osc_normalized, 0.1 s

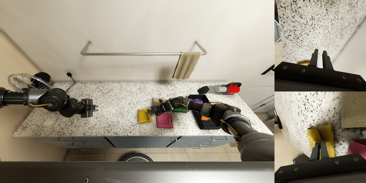R 498 -100 293, 5 68 -73, 11 -73 -67, 6. L 457 295 457, 47 -17 -87, 88 11 46, 16. Base. Head 0 50. Camera 127 0 1039, 64 0 -77, 0 -100 0

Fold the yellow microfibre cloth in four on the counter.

[0.000, 0.000, 0.000, 0.000, 0.000, 0.000, 0.93, 0.000, 0.000, 0.000, 0.000, 0.000, 0.000, 0.71, 0.000, 0.000, 0.000, 0.000, 0.000]
